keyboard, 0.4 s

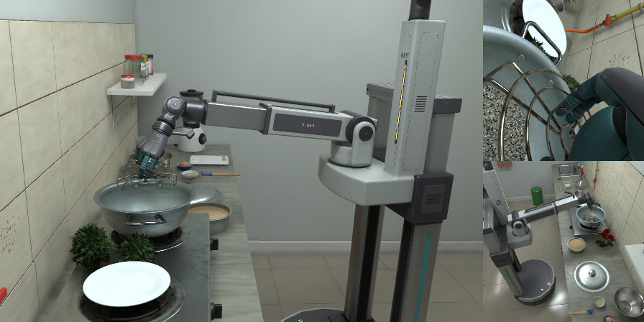R -283 454 1396, -35 93 4, -12 0 -99, 48, tips 15 16 121, 24 79 123, 7 80 123, -8 29 65, -16 31 57. Base. Camera 756, 1 28 96, 100 -3 0

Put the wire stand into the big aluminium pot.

> d1 f9 x15
